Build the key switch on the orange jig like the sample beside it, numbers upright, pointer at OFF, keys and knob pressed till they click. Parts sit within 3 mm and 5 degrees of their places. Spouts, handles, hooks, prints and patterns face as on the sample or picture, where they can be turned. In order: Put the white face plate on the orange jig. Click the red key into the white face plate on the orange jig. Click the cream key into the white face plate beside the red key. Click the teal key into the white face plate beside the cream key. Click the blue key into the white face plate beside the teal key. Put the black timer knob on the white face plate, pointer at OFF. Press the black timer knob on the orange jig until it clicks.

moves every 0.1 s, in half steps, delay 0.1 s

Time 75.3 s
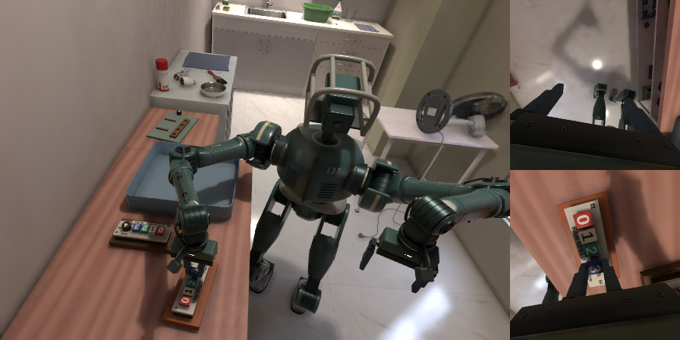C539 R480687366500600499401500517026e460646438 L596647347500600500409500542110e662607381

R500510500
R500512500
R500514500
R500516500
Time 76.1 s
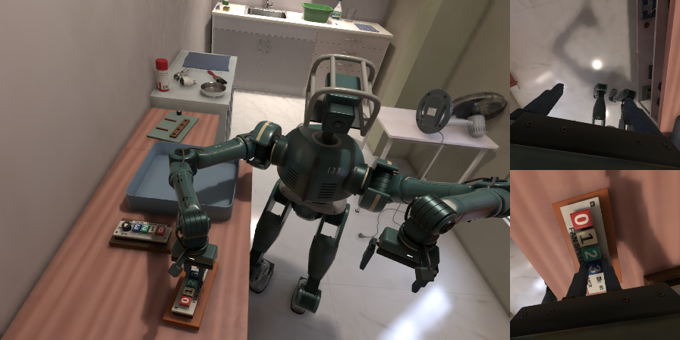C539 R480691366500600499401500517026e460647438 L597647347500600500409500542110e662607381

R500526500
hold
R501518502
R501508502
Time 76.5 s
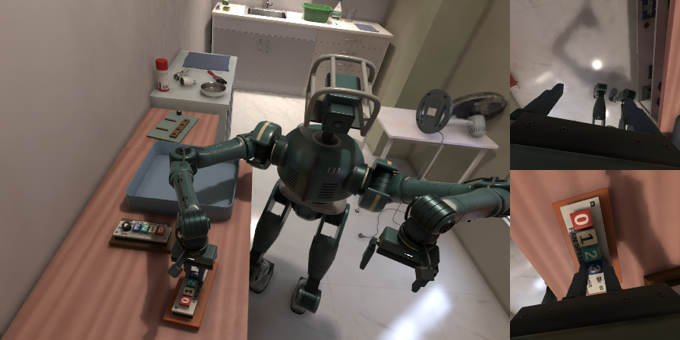C539 R480691366500600499401500517026e460647438 L597648347500600500409500542110e662608381

R501502502
R501498502
R500496500
hold
hold
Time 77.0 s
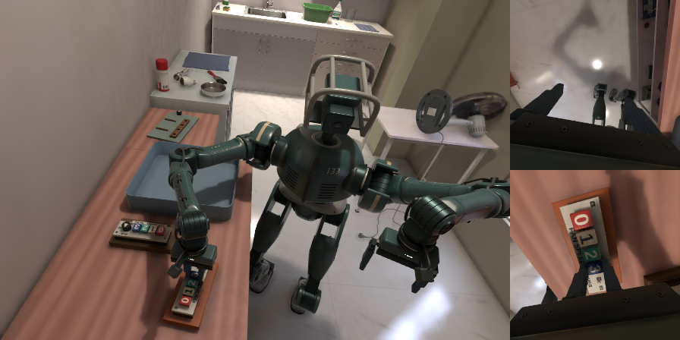C539 R480691366500600500401500517026e460647438 L596647347500600500409500542110e662608381

R501496502500500500510
R501496502500500500508
hold
hold
R500498500
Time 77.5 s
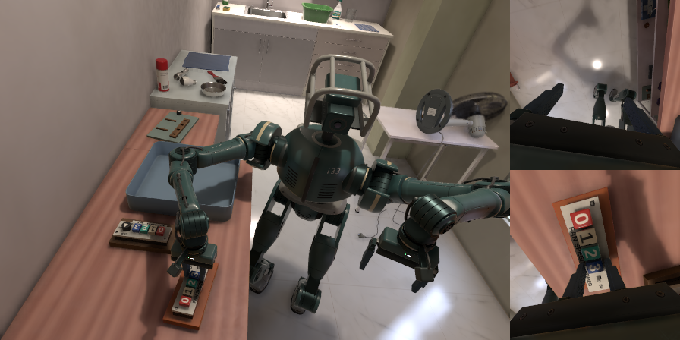C539 R480691366500600500401500517034e460647438 L596647347500600500409500542110e662608381

R500492500
R500484500
R500476500
R497472503500500500509
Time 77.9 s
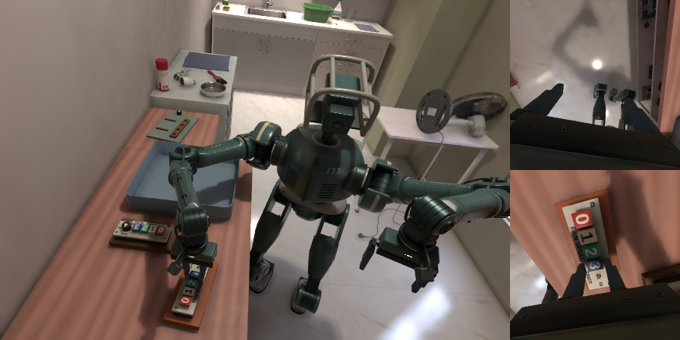C539 R480687367500600500401500516034e460645438 L596647347500600500409500542110e662608381

R494476508
R483478520
R472476536
R464476551
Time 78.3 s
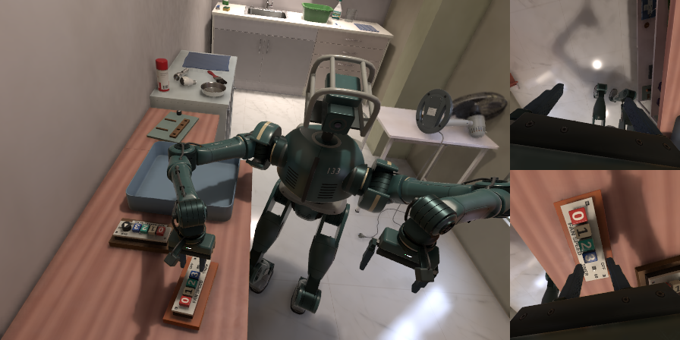C539 R476682371500600499401500516043e458644442 L596647347500600500409500542110e662608381

R455482563
R456490560e471494560
R467496546
R481498527
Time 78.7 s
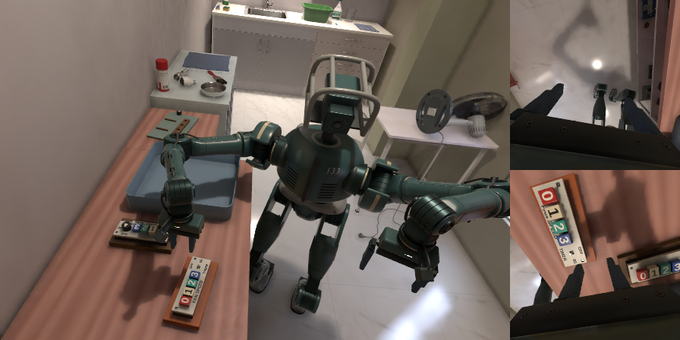C539 R468679383500600499401500516043e452643454 L596647347500600500409500542110e662607381

R493500511
R499500503
hold
hold
B496498501
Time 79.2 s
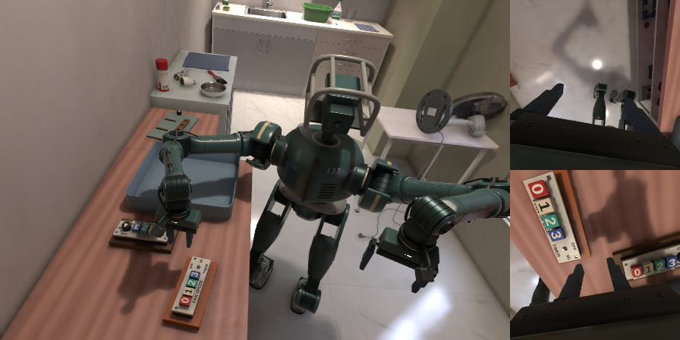C539 R467679385500600499401500516043e451643456 L596647347500600500409500542110e662608381

B485493503
B471487507
B459482510
B453479511
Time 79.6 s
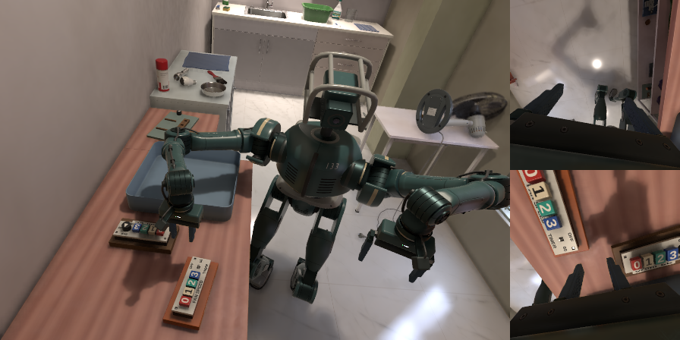C539 R469679395500600500401500515043e451643466 L599648359500600500409500541110e664608395

B454479511
B460482510
B471487507
B486494503
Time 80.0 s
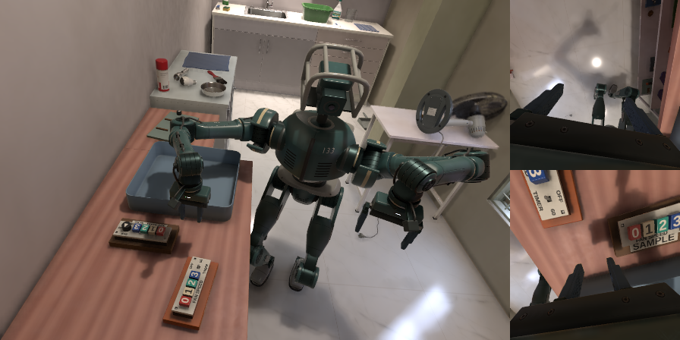C539 R471679411500600499401500512043e452643481 L602647380500600500407500538110e666607417

hold
hold
hold
hold
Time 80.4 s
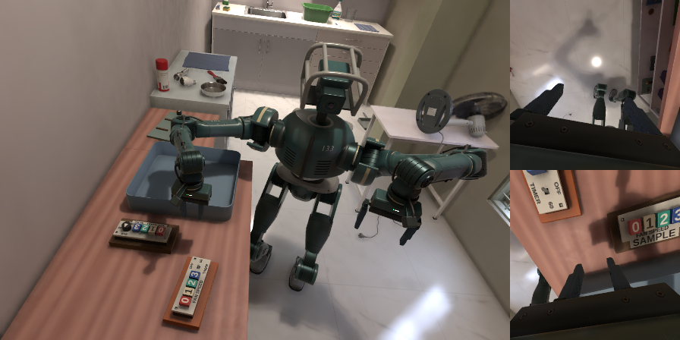C539 R471679411500600499401500512043e452643482 L603647380500600500407500538110e667608417

hold
R488500516
R476500535500502500500
R458502560500506500500
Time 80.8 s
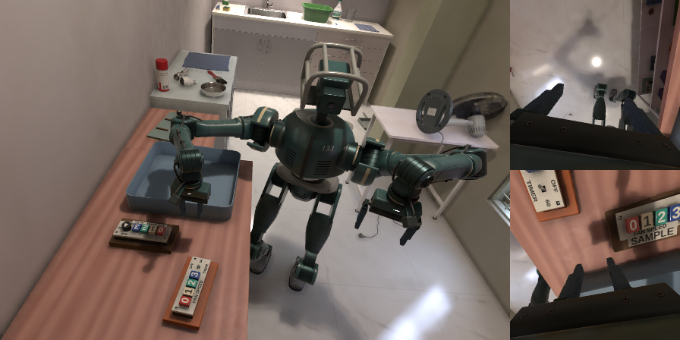C539 R469679415500600499401500512043e450644486 L602647380500600500407500538110e667607417

R443504579500510500500
R433504593500518500500
R427502601500528500500
R426502603502536499500
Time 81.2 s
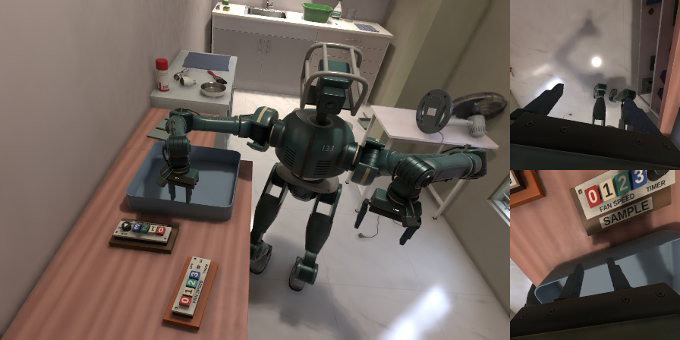C539 R455680435500600499403501526043e445646507 L602647380500600500407500538110e667608417

R426504603502542499500
R425504601502544499500
R426502603500542500500
R426502603500542500500
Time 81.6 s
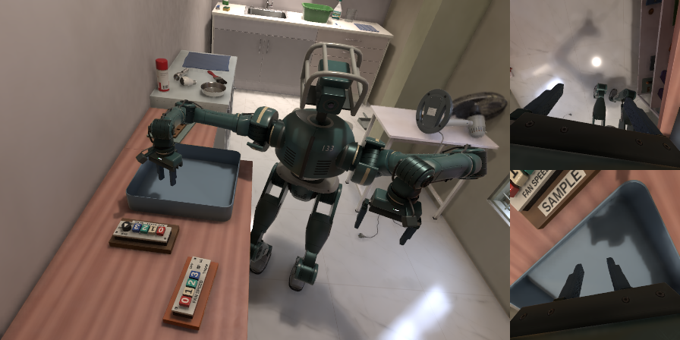C539 R438681457501600499417501555043e447649529 L602647380500600500407500538110e667608417

R426504603503544501500
R428504605503544501500
R433502605500542500500
R441502611500542500500e531514564 Le500500500
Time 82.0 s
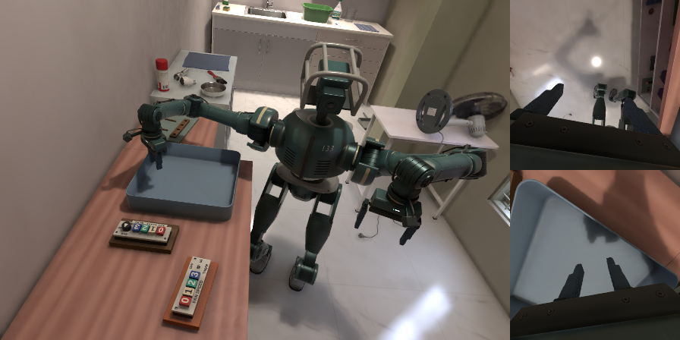C539 R423681481501600499439501579043e452650545 L602647380500600500407500538110e667608417

R451502616502542499500
R462502619502544499500
R474502622500542500500e548484571 Le500500500
R486502626501542502500e562462577
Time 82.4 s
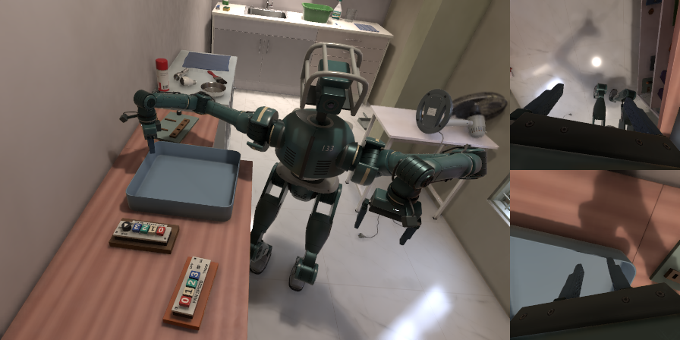C539 R414682507501600499468502595043e461651560 L602647380500600500407500538110e667608417

R496500627503542501500e569444572
R502498625500542500500e573442563
R506496624500544500500e571448551
R508498625500544500500
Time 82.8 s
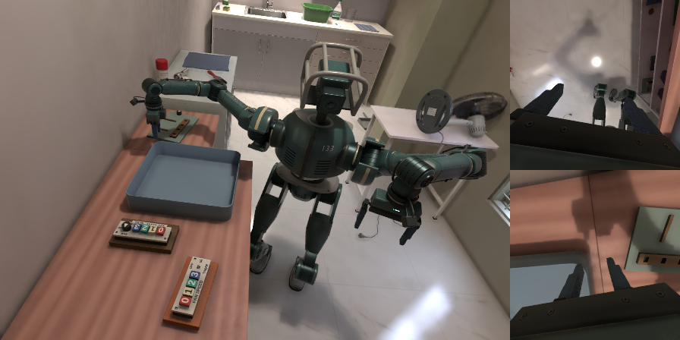C539 R414682535501600499501501600043e477640574 L603648380500600500407500538110e667608417

R508500625500542500500
R509500627500542500500
R509500627502542499500
R508500625502542499500
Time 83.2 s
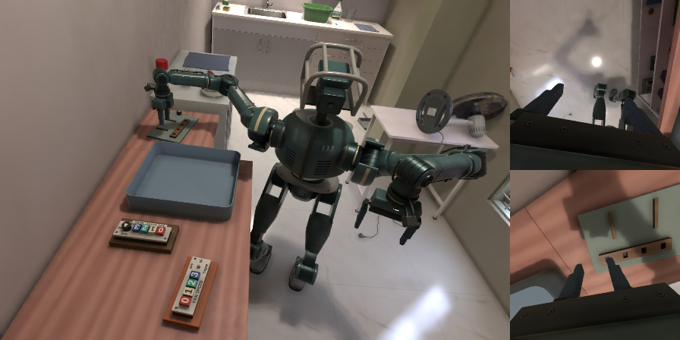C539 R416682566501600499537501593043e488638580 L603647380500600500407500538110e666608417

R508500625500544500500
R508500625500542500500
R508502625502540499500
R508508625502534499500
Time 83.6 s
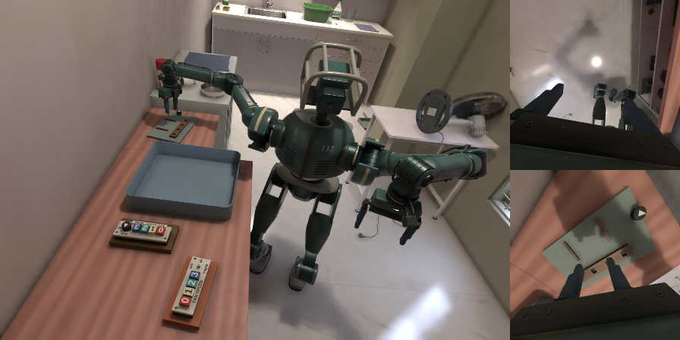C539 R418682590500600498561501579043e491638582 L602647380500600500407500538110e666608417

R507518622502528499500
R504534599502518499500
R503546575503510501500
R502546546
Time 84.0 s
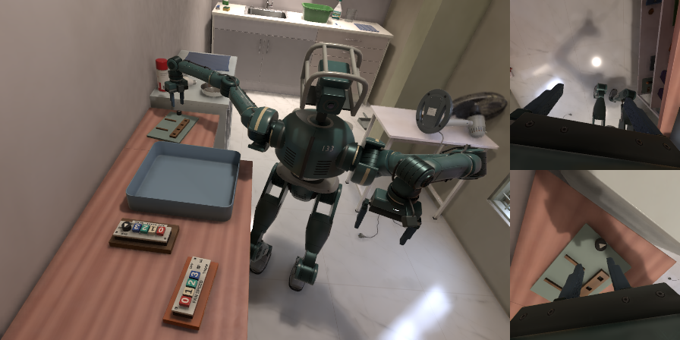C539 R420689613500600498573501568043e486642580 L602647380500600500407500538110e666608417

R500540519
R497528505
R498516501
R498508501500500500500
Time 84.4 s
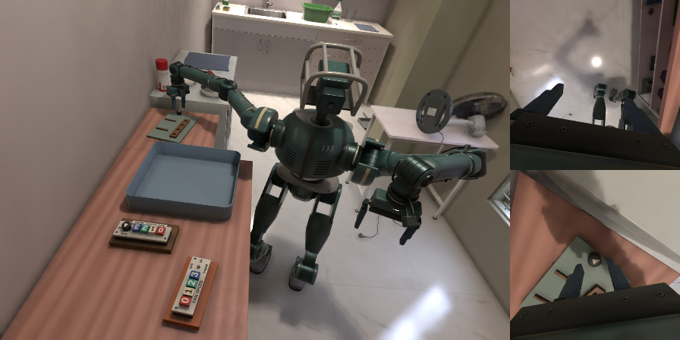C539 R420696615500600499573501568043e486645580 L602647380500600500407500538110e666608417

R499504498
R499502498
R500502500
hold
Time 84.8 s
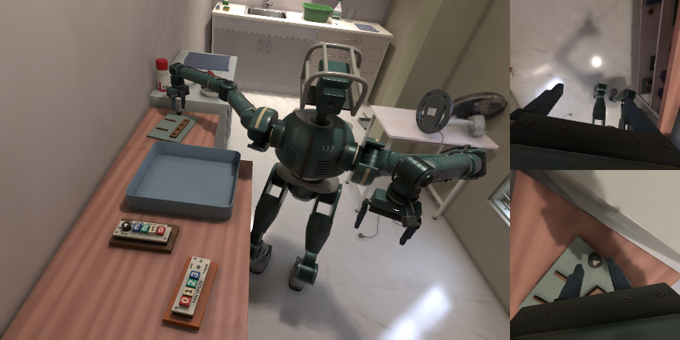C539 R420696615500600499573501568043e485645580 L602647380500600500407500538110e666608417

hold
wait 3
R499500498
hold
hold
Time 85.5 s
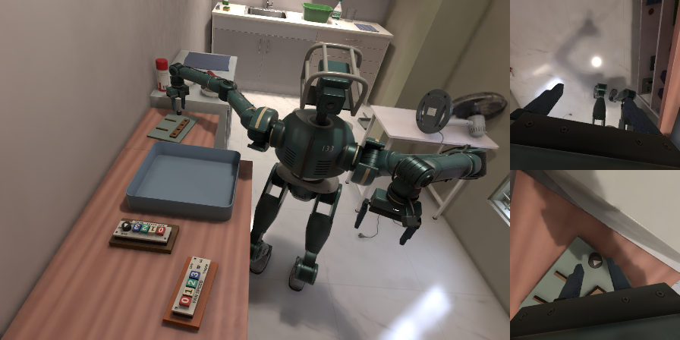C539 R420696615500600499573501568043e486645580 L602647380500600500407500538110e666608417

hold
R501506502
R501514502
R500522500
R500526500
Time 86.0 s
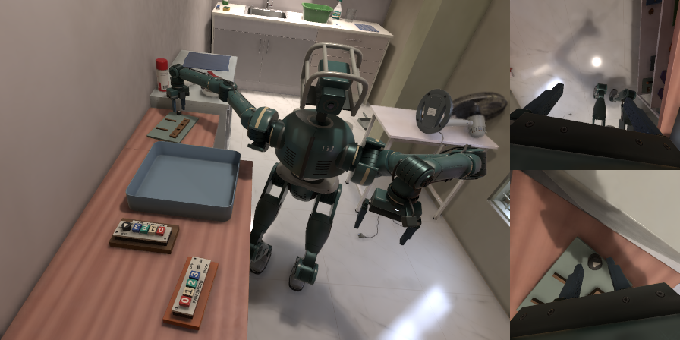C539 R420699615500600499573501568043e486647580 L602647380500600500407500538110e666608417

R500520500
R500510500
hold
hold
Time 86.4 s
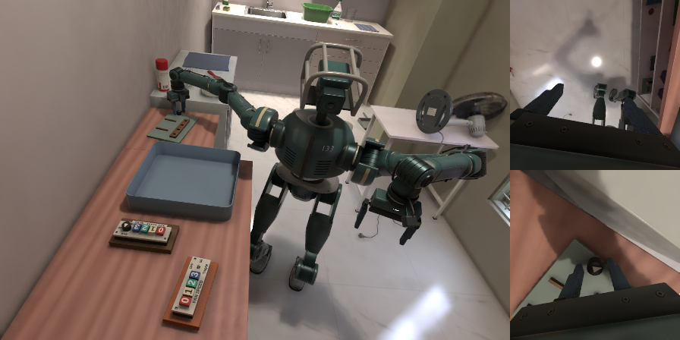C539 R420702615500600499573501568043e486648581 L602647380500600500407500538110e666608417

R500500500500500500473
hold
hold
hold
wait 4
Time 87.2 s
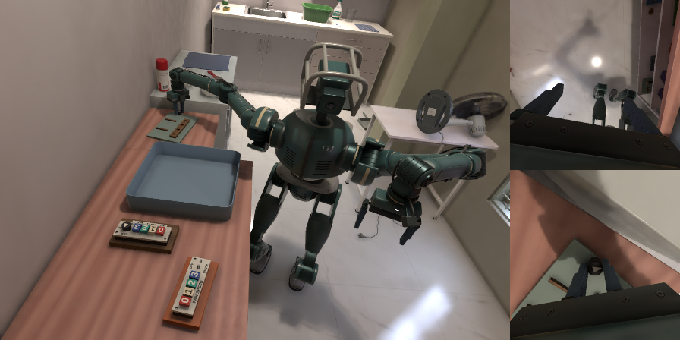C539 R420702615500600499573501568026e486648581 L602647380500600500407500538110e666608417

hold
hold
R500482500
R499460496
R499436484500498500500
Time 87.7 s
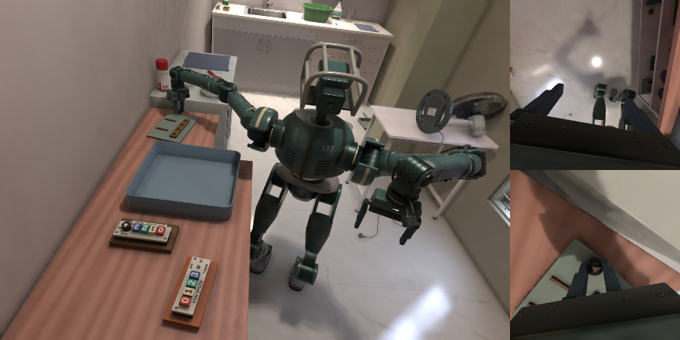C539 R420698615500600499573501568026e486646580 L602647380500600500407500538110e666608417

R497422465500494500500
R498426434500490500500
R496444401498486501500e528466510
R494466382498478501500
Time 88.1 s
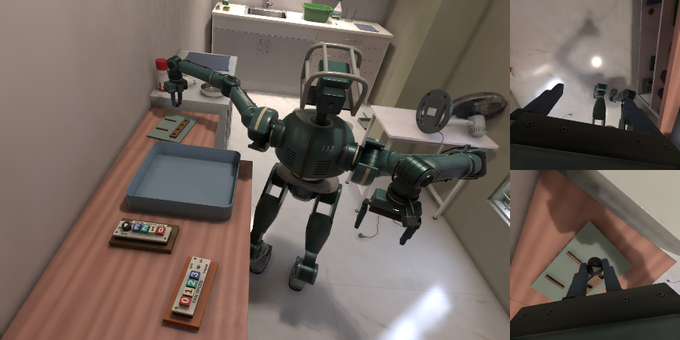C539 R419682601500600499568501574026e490638582 L602647380500600500407500538110e666607417

R493486374499470498500
R495496372499466498500
R494500370498464501500
R492502370498464501500
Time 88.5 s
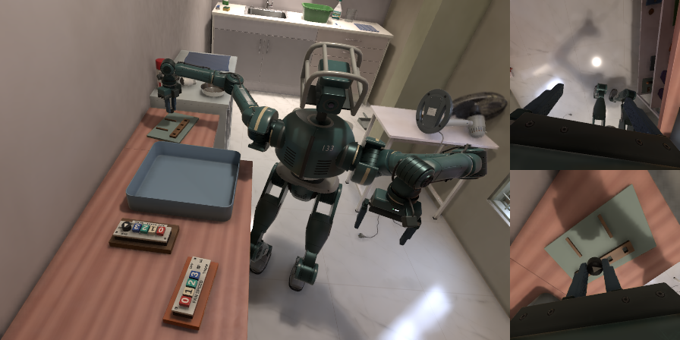C539 R418680574500600500548500588026e491637582 L602647380500600500407500538110e667607417

R492502370497464499500
R494502370497464499500
R495502372500464500500
R497502373500464500500
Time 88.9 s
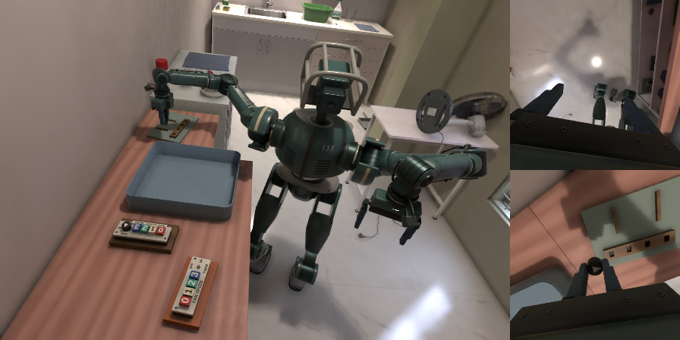C539 R416680545501600500522500598026e483637577 L602647380500600500407500538110e667607417

R501502372498464501500
R505500372498464501500
R510500373500464500500
R514502372500464500500
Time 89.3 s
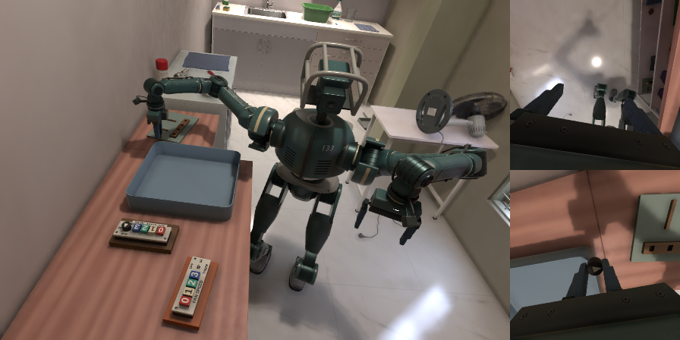C539 R417680517500600500494500600026e470638568 L602647380500600500407500538110e667607417

R516502373498464501500e438524438
R521500376497464499500e441530433
R528500376499464498500
R532502376500466500500
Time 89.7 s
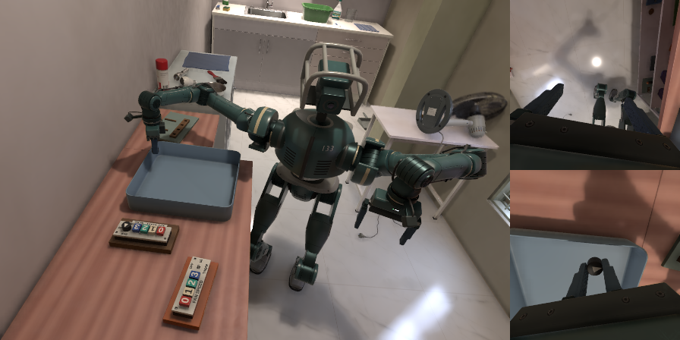C539 R423680486501600500464500593026e457644553 L602647380500600500407500538110e666608417

R534500378498466501500
R540500380500464500500
R544500381500464500500
R548500382498464501500e475532388
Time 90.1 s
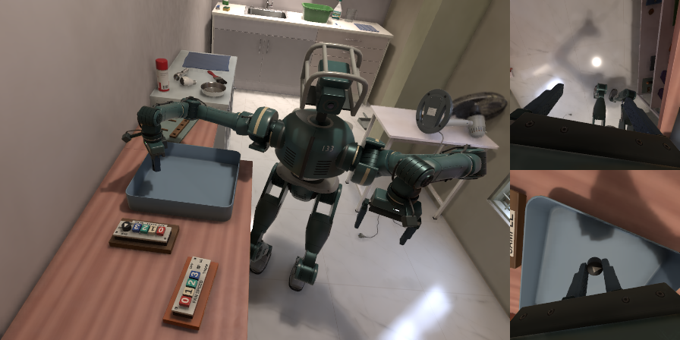C539 R431680462501600500443500582026e447653530 L602647380500600500407500538110e666608417

R551500383498464501500e485522387
R556502386500464500500e493504393
R560502386500464500500e499480399
R563498388498464501500e507472403
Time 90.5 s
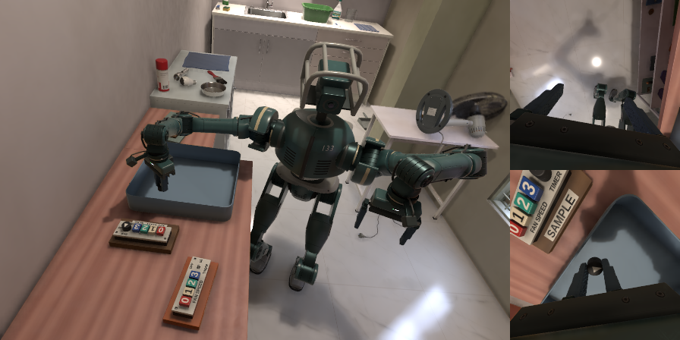C539 R443680437501600500423500563026e445654506 L602648380500600500407500538110e667608417

R566498391498464501500e516472405 Le500500500
R568502392498464501500e523470402
R568500392498464501500e533474399
R567500393499466498500e543480398
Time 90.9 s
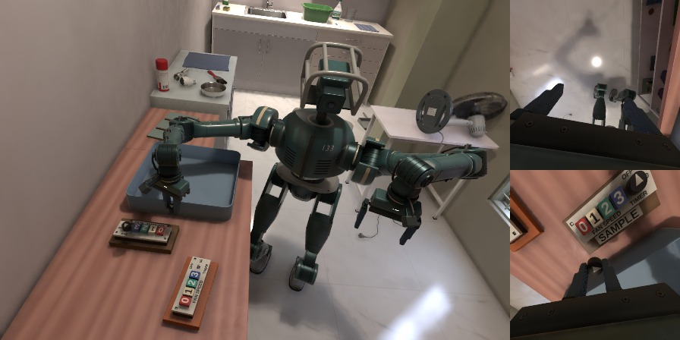C539 R458680413500600500408500540026e451647484 L602648380500600500407500538110e667607417

R566502391500468500500
R568502390498472501500
R567504395498478501500
R560506405498486501500
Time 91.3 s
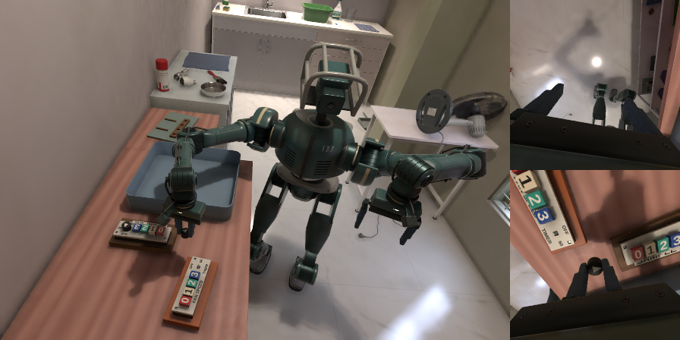C539 R472680389500600500402500519026e465645461 L602647380500600500407500538110e666608417

R550510419498494501500
R536514440
R523518461500500500500
R510518480
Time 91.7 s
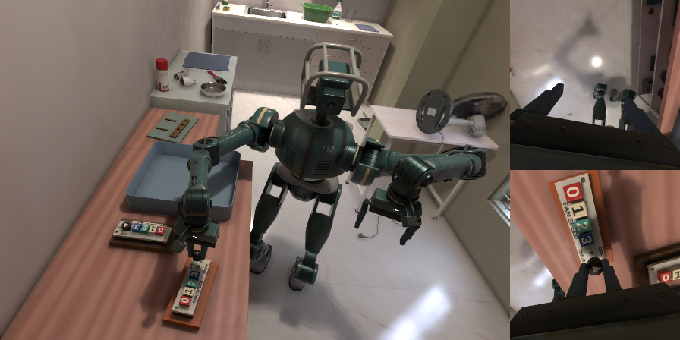C539 R481683375500600500401500516026e479644448 L603647380500600500407500538110e666608417

R502516493
R498512501
R498508501
R500504500
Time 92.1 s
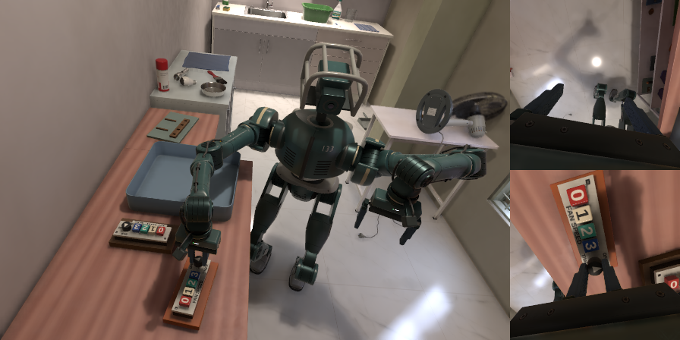C539 R481685374500600500401500517026e480645448 L602647380500600500407500538110e666608417

hold
R500502500
hold
hold
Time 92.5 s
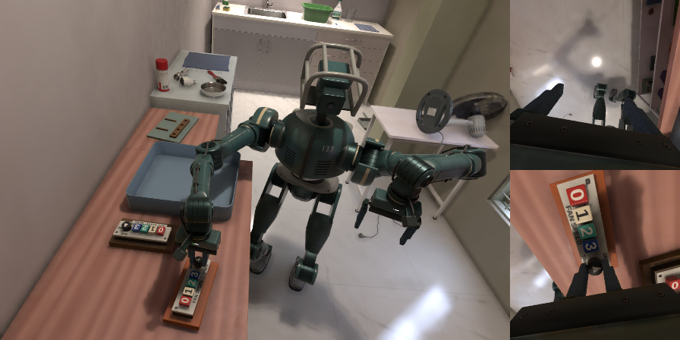C539 R481686374500600500401500517026e480646448 L602647380500600500407500538110e666608417

hold
R501504502499498498500
R501508502
R499508503498498501500
R500506500
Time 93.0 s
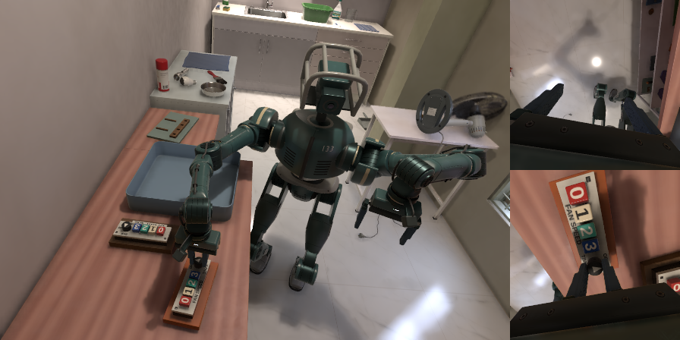C539 R481687375500600499401500515026e479647449 L602647380500600500407500538110e666608417

R500508500500500500500
R500508500
R500508500
R500508500
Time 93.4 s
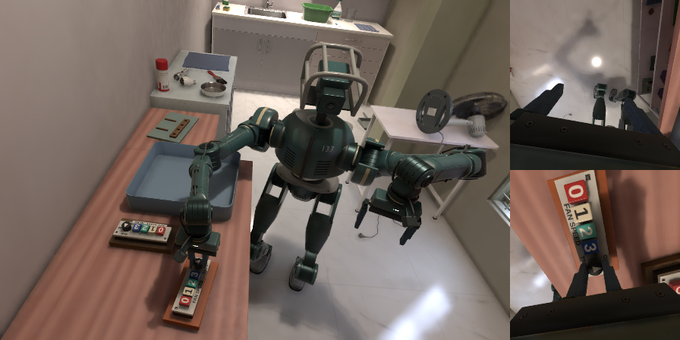C539 R481689375500600499401501515026e478648449 L602647380500600500407500538110e666608417

R500508500
R500506500
R500504500
hold
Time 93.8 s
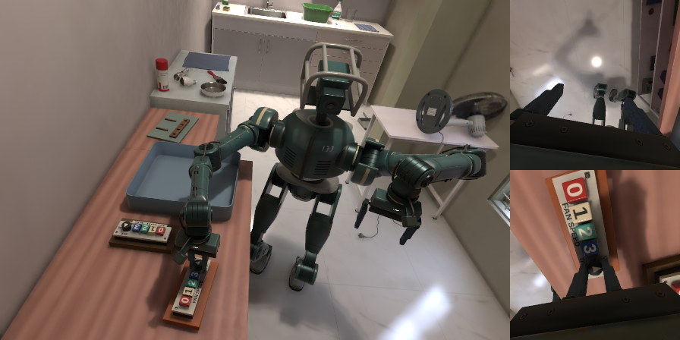C539 R481690375500600499401501515026e478648449 L602647380500600500407500538110e666608417

hold
R500502500500500500510
R500502500500500500508
hold
hold
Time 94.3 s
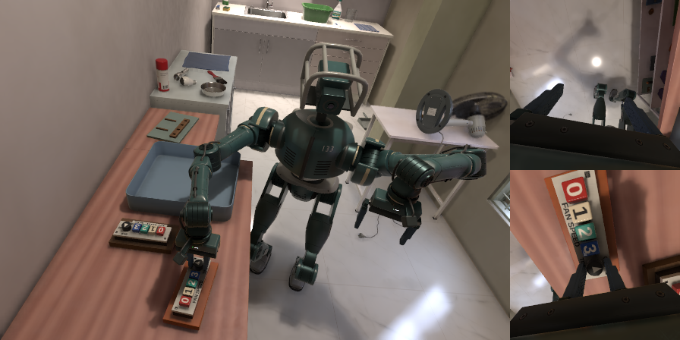C539 R481690375500600499401500515034e478648449 L602647380500600500407500538110e666608417

R500494500
R500484500
R502478499
R500478500
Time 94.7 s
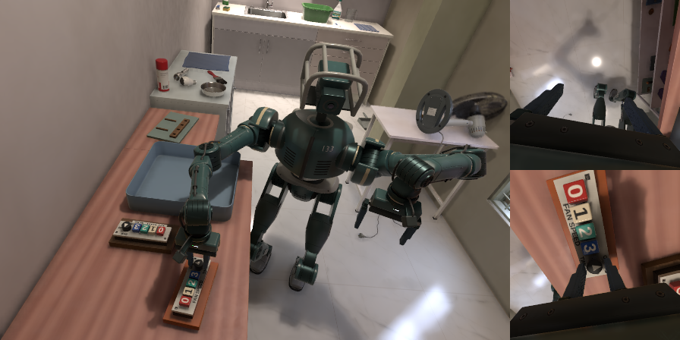C539 R481688375500600499401501515034e479647449 L602647380500600500407500538110e666608417

R500484500
hold
hold
R500500500500500500466
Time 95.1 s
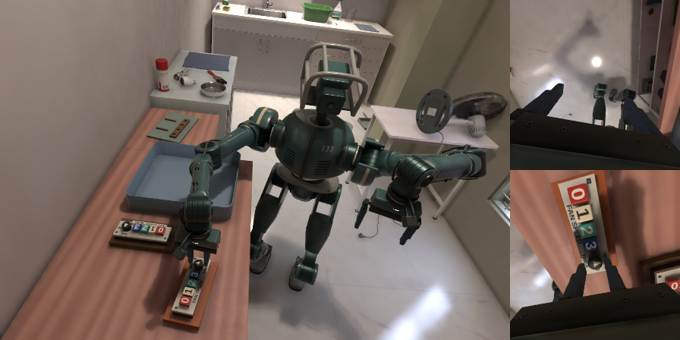C539 R481685375500600499401501515034e479646448 L602647380500600500407500538110e666608417

hold
hold
hold
hold
